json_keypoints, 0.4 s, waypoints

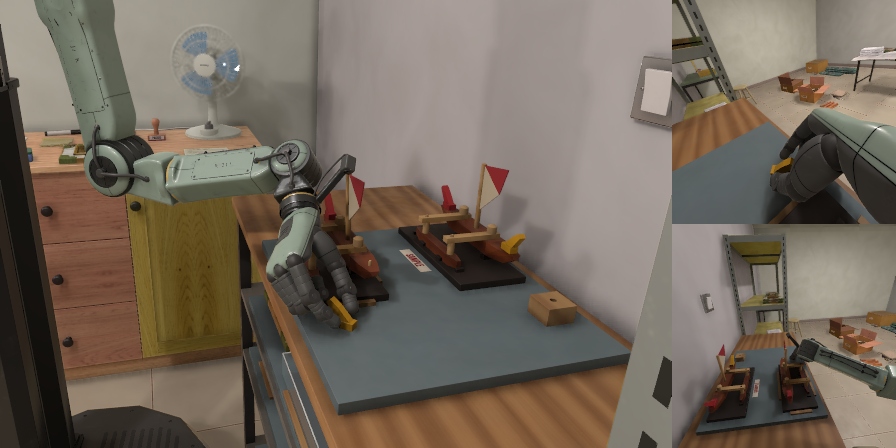R 480 -390 883, 51 -48 -72, -70 -71 -2, 14, tips 20 33 148, 20 79 150, 8 52 89, -14 48 80. Camera 337 -1093 1293, 17 92 -36, 98 -17 3
{"arm": {"points": [419.3, -332.6, 968.8, 491.9, -378.2, 883.2, 468.3, -402.1, 882.5], "thumb": [19.5, 32.9, 148.5], "index": [20.3, 78.9, 150.1], "middle": [8.0, 52.3, 89.3], "ring": [-13.6, 48.2, 79.5]}}

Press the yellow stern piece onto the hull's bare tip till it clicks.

{"arm": {"points": [420.8, -333.9, 966.1, 489.7, -383.1, 880.3, 473.5, -399.5, 879.8], "thumb": [19.6, 40.5, 148.5], "index": [21.1, 70.4, 150.1], "middle": [7.9, 52.3, 89.3], "ring": [-13.6, 48.3, 79.0]}}
